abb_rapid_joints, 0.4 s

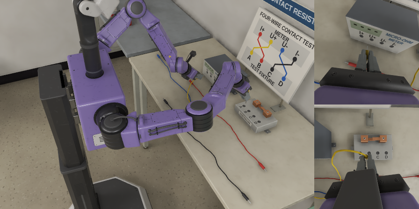R joints 97 15 80 63 -84 -76 59, 715 -68 131, 53 1 -85, 23 -96 13, 10. L joints 132 15 19 109 -121 -47 -36, 618 230 66, 74 20 -65, 26 -96 0, 10. Torso joints 732. Base. Camera -20 -963 1060, 23 70 -67, 95 -32 0
T_ROB_R: MoveAbsJ [96.7,15.3,80.5,63.1,-83.9,-76.4,59.4], vmax, fine, tool0;
T_ROB_R: g_MoveTo 10.0;
T_ROB_L: MoveAbsJ [131.6,15.4,19.4,109.3,-120.8,-47.5,-35.9], vmax, fine, tool0;
T_ROB_L: g_MoveTo 9.6;
Set_torso [732.3];
Set_base [0.0,0.0,0.0];

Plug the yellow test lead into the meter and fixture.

T_ROB_R: MoveAbsJ [92.8,13.3,77.6,63.5,-98.1,-64.1,74.5], vmax, fine, tool0;
T_ROB_R: g_MoveTo 0.5;
T_ROB_L: MoveAbsJ [127.9,20.5,19.0,105.0,-135.8,-38.4,-40.8], vmax, fine, tool0;
T_ROB_L: g_MoveTo 0.0;
Set_base [0.1,0.0,0.0];
